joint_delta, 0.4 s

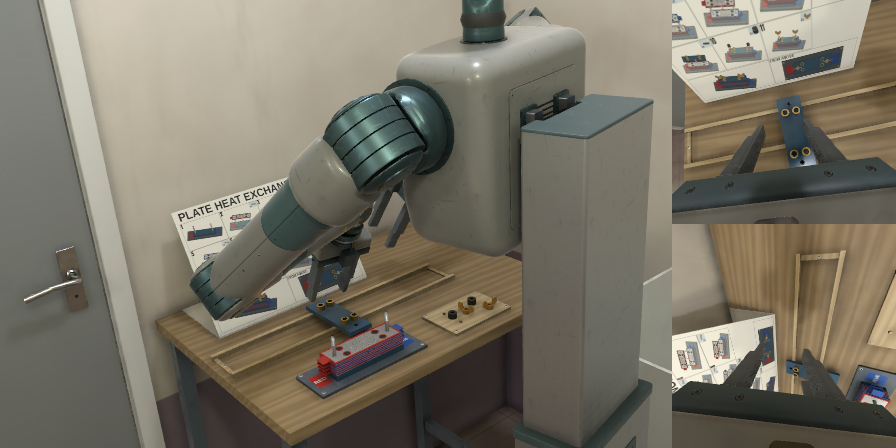R joints 94 58 -130 131 -146 50 -157, 520 -271 160, 43 17 -89, -88 32 -36, 68. L joints 49 10 -85 107 -157 94 74, 525 -80 90, 45 -8 -89, -26 -97 -4, 71. Torso joints 896. Base. Camera -593 990 864, 66 -66 -37, -73 -68 -9

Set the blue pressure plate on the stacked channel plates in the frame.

R499500501500499502501500 L515475453457505465587500 B500500500
